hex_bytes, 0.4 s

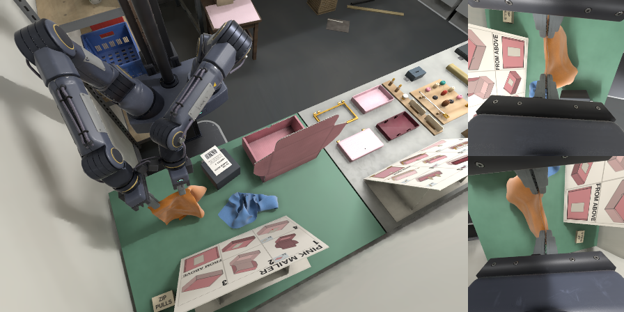R -267 718 201, 28 94 -19, 40 -30 -86, 2. L -188 717 244, -3 94 -35, -40 31 87, 2. Base. Camera 1754, -3 89 45, 100 3 0

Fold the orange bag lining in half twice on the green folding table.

8099DE7F86E07F67C6F577FA61F7F592080C82BF7D800800800
